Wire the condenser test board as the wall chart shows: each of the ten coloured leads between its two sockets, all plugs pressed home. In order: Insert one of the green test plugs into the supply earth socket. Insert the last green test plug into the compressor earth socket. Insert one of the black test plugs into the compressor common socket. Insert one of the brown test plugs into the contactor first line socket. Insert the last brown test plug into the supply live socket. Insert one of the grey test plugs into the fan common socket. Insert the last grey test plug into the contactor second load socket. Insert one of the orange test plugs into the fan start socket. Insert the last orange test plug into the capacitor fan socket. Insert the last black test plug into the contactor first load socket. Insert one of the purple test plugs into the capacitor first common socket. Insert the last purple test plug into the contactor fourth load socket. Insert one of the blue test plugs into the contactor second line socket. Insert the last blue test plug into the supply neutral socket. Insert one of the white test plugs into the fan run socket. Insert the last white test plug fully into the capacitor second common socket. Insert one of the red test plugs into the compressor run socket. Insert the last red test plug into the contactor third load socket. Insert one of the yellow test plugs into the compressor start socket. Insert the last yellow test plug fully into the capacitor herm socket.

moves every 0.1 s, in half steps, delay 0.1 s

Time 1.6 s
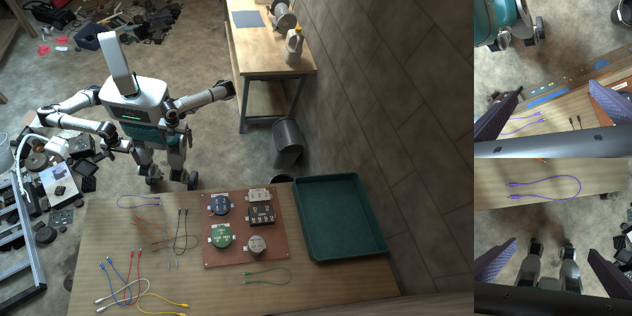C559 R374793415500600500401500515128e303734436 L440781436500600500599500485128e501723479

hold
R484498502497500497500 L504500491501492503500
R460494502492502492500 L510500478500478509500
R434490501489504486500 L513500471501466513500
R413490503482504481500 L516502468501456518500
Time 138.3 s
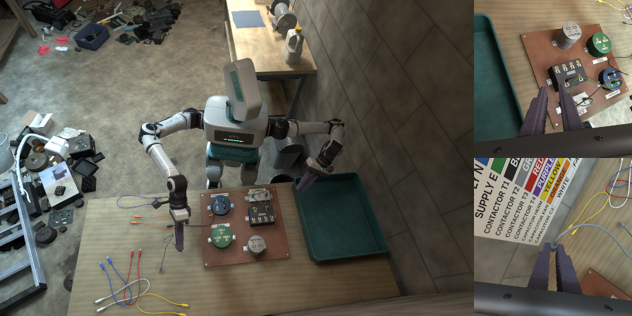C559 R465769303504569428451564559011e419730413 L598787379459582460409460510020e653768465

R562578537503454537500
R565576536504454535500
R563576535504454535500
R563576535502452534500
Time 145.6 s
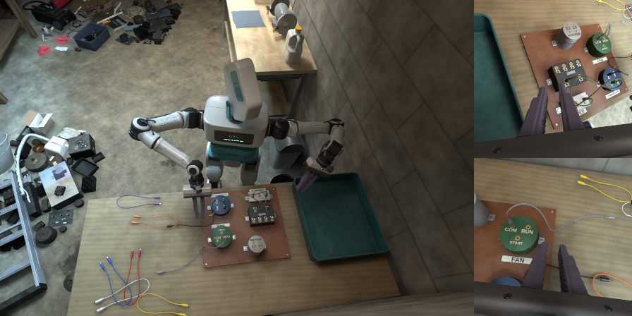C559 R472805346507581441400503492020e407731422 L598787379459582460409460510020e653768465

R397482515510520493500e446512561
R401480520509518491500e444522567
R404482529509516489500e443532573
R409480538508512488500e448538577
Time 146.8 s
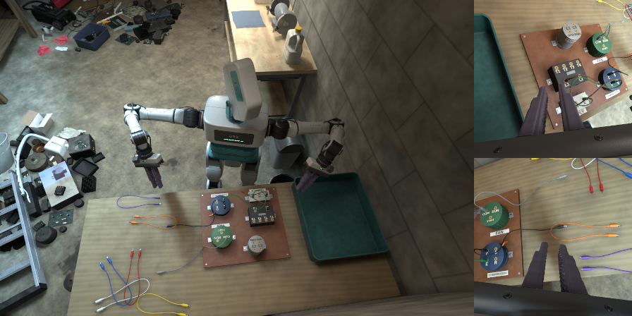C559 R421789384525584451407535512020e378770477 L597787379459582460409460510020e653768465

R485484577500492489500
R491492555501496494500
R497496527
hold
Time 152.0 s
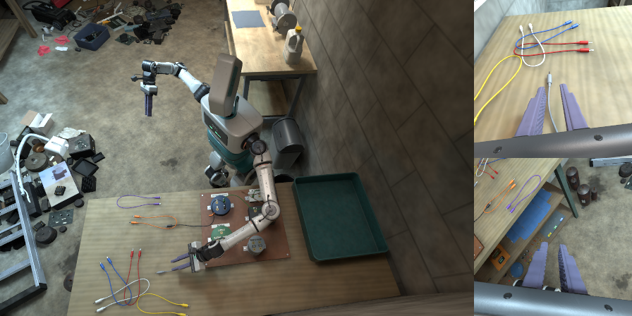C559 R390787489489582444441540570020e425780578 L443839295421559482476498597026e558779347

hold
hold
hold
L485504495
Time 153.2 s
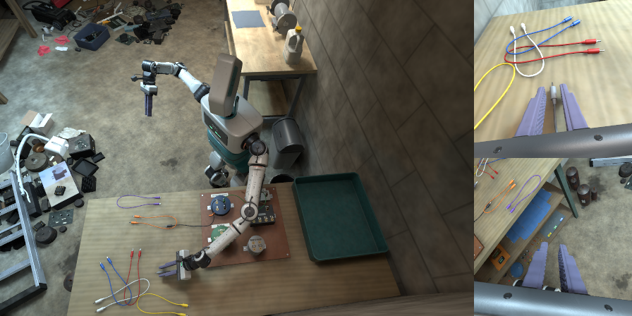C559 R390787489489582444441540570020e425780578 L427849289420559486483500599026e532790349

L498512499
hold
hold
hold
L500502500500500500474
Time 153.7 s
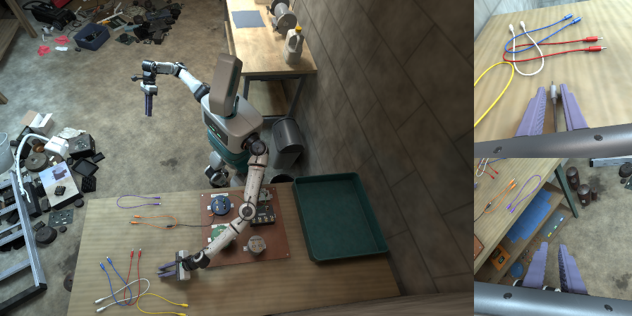C559 R390787489489582444441540570020e425780578 L426850289420559486483500599026e531791350

hold
hold
hold
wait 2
L501488498503498499500
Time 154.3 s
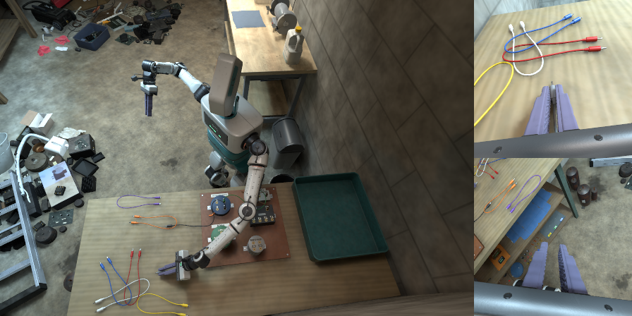C559 R390787489489582443441540570020e425780578 L426850289420559486483500599011e531791350

L501462498
L502428501511492500500
L508408501524486500500
L522402501534480498500
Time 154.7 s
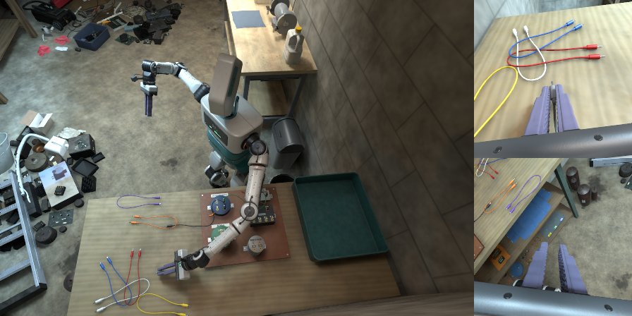C559 R390787489489582444441540570020e425780578 L427839289421560486478494597011e536782347

L534404502537478497500
L554416502537476497500
L574436502537476495500e559450496
L591456503539476496500
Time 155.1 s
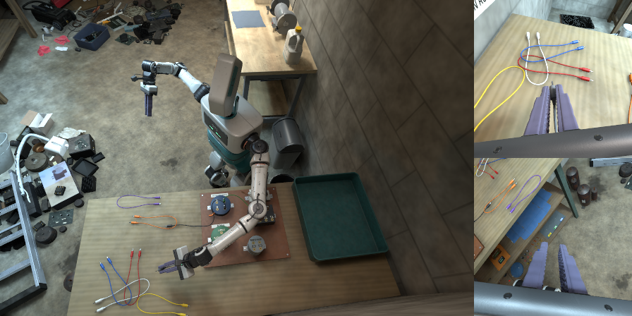C559 R390787489489582443441540570020e425780578 L437819289425565489461469587011e547770345

L599474505539474496500
L604486507537474495500
L606494508537474495500
L605498510537474495500
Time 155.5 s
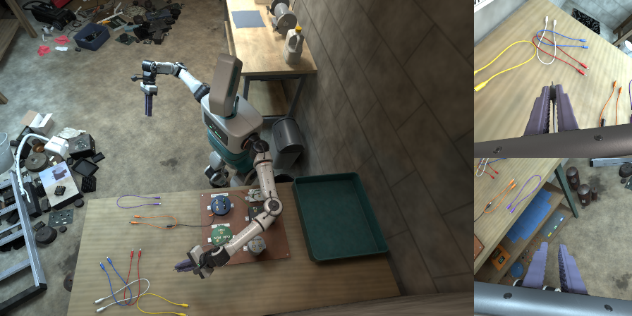C559 R390787489489582443441540570020e425780578 L456814290429570493446451568011e559767346

L606500512538472493500
L605500516538472493500
L605500520536472492500
L604500522536472492500
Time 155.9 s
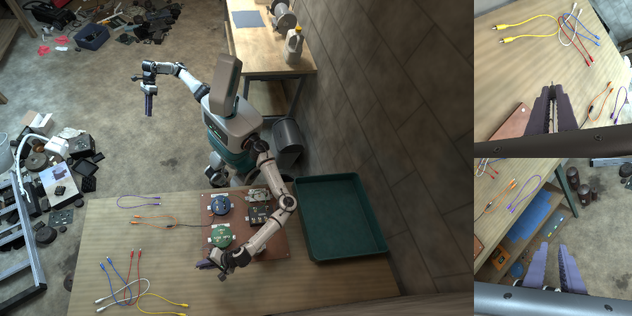C559 R390787489489582443441540570020e425780578 L483814293433574499430437534011e579766352

L602500526536470492500
L601500534536470492500
L600500540536470492500
L597498543537468490500
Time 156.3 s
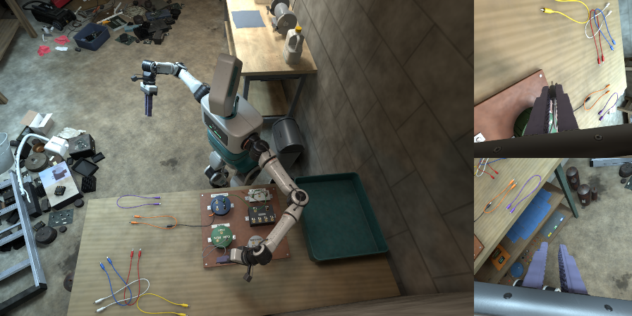C559 R390787489489582443441540570020e425780578 L503814299437577504423437503011e589767358

L594500551535468489500
L591500556535468489500e550510549
L586500562535468489500e547512552
L582500567535468491500e546512553
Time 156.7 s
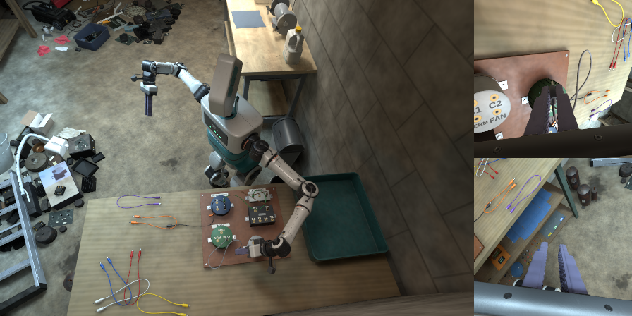C559 R390787489489582444441540570020e424780578 L524814310441580509423446467011e602768369

L579502573535468491500e548506563
L575502577535466489500e542506563
L570502579535466489500e540506568
L566504582535466489500
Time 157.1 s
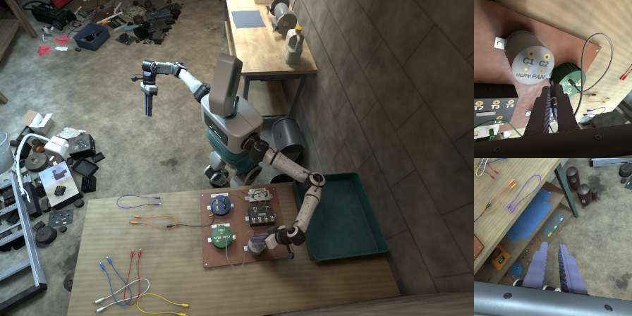C559 R390787489489582444441540570020e425780578 L544814329443581516435467432011e615771387

L565508586534466489500
L559514583531468490500e529490578
L553520578530470492500e522496578
L541528560523478493500e513498554
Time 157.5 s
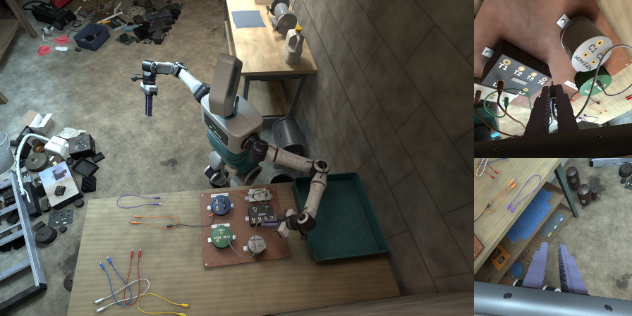C559 R390787489489582444441540570020e424780578 L556816345445581520451488413011e620770401

L523538532512490497500
L508538512505496498500
L504528502
L503518499
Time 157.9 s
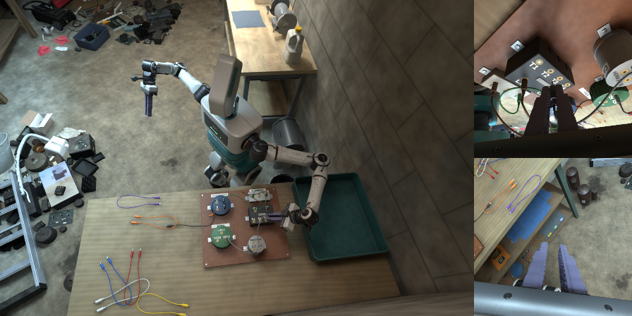C559 R390787489489582444441540570020e424780578 L562823354445580523461500408011e622770410

hold
hold
hold
L500502500
L500504500
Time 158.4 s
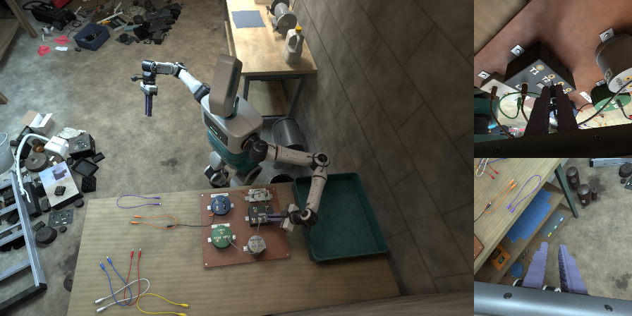C559 R390787489489582444441540570020e424780578 L562825354445580523461500408011e622770410

L501506498
L501508498
L500508500
L500508500
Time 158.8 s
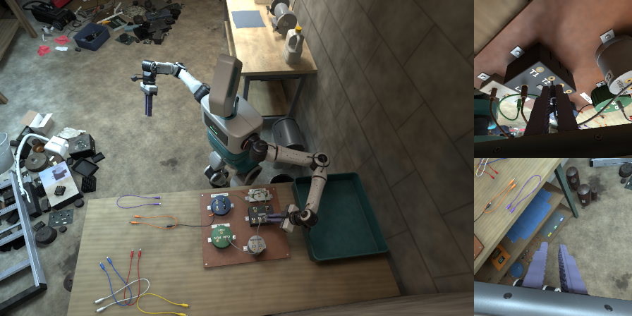C559 R390787489489582444441540570020e424780578 L562827354445580523461500408011e622770410

L500508500
L500508500
L500510500
L500512500
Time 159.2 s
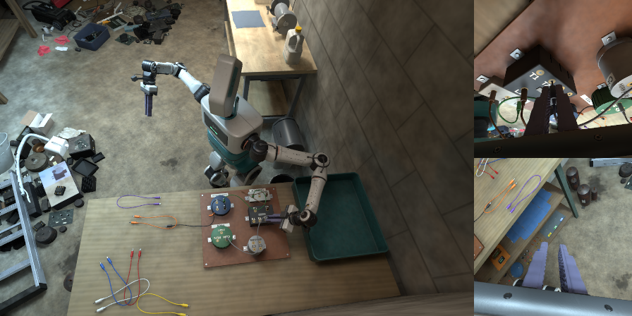C559 R390787489489582444441540570020e424780578 L562829354445580523461500408011e622770410

L501512498e499512502
L501514498e499510497
L503516499
L503516497
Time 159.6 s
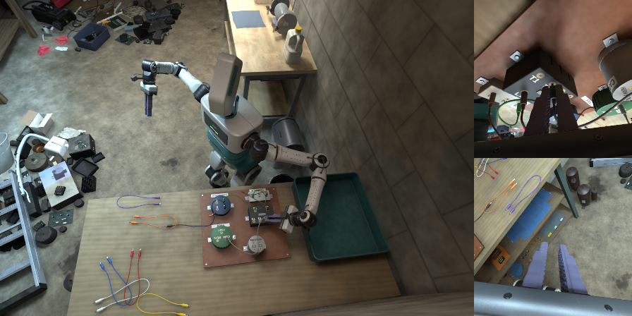C559 R390788489489582443441540570020e424780578 L562831354444580523461500408011e622772409

L503520497
L503524497
L505522498
L506526496
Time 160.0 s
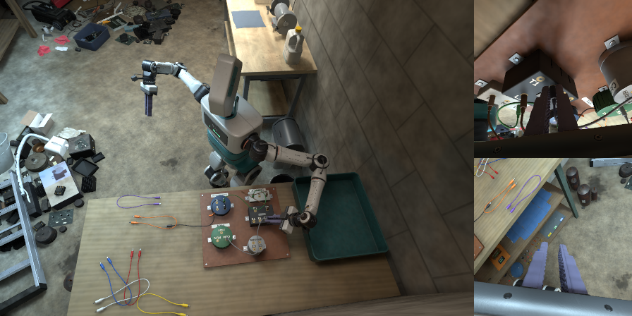C559 R390787489489582443441541570020e424780578 L562832354444579524461500408011e622772409

L508530497
L509534495
L509538495
L500498496500500500500
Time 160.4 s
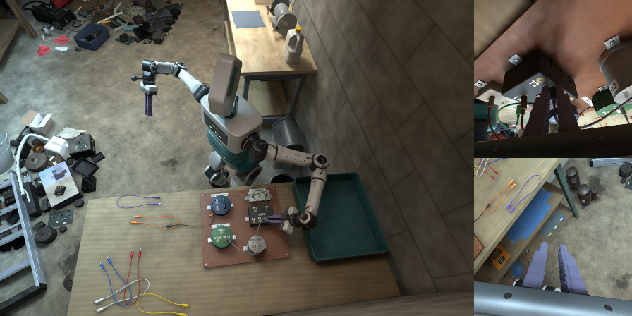C559 R390788489489582443441541570020e424780578 L562833354443578524461499408011e622772409

hold
hold
R499500502
hold
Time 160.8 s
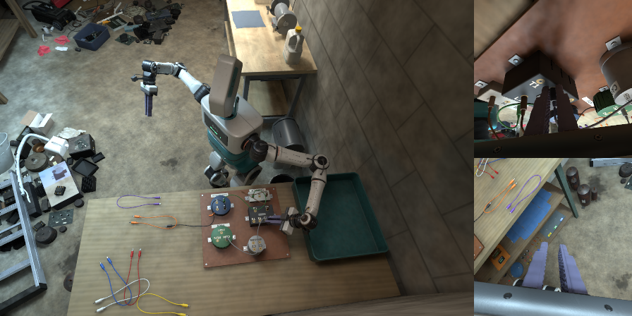C559 R390787489489582444441540570020e424780578 L562833354443578525461500408011e622772409

hold
L500500500500500500500
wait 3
L500500500500500500510
L500500500500500500509
hold
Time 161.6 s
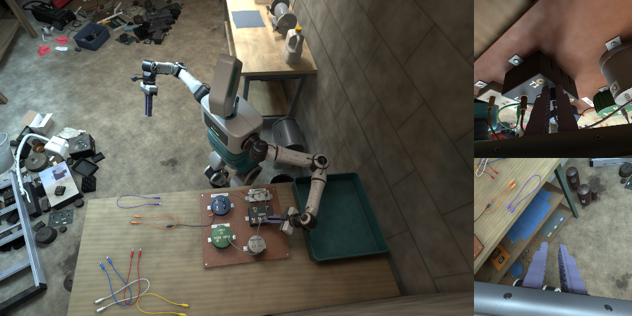C559 R390787489489582444441540570020e424780578 L562833354443578525461500408011e622771409

hold
hold
hold
L506492496
L520470489497500501500
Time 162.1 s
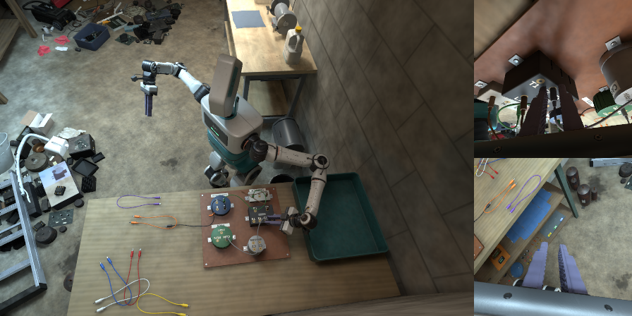C559 R390787489489582444441540570020e424780578 L563833353443578525461500408020e622771409

L537448481
L554430478e499488488
L554418476e498488484
L547410479497504501500e495470482
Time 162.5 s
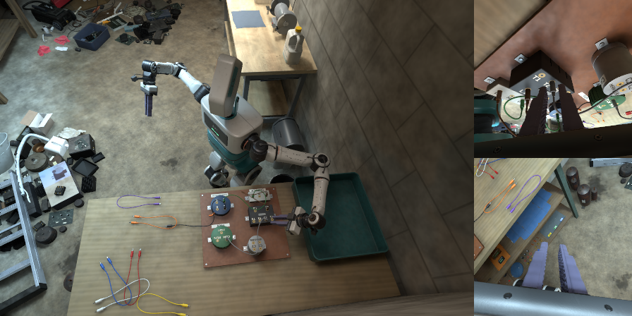C559 R390787489489582443441540570020e424780578 L570822350442578523461499408020e622769408

L527404484489512504500e495446487
L495400491480520506500e494442493
L462406496476526509500e494464493
L433422498474528510500e495490482
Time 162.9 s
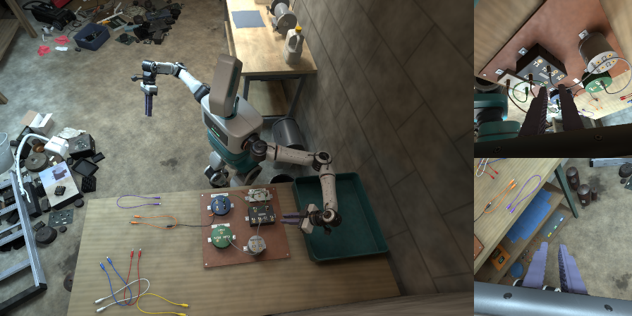C559 R390787489489582444441540570020e424780578 L576801346442579521454490412020e621760406

L410442499474528510500e495508476
L397466500474528510500e494512473
L393482500473528512500e492516468
L391490499473528512500
